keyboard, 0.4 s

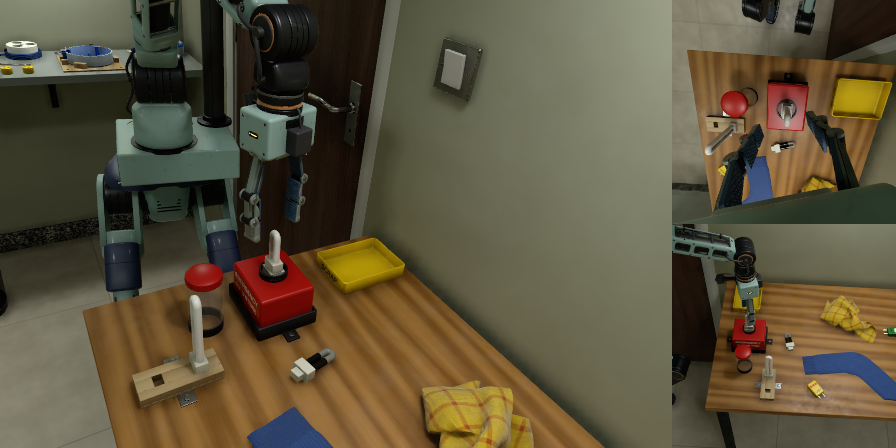R -55 402 643, -1 100 0, 63 0 78, 76. Camera 597, 6 53 85, 99 -11 0

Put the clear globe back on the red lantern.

> a63 r2 s32 q38
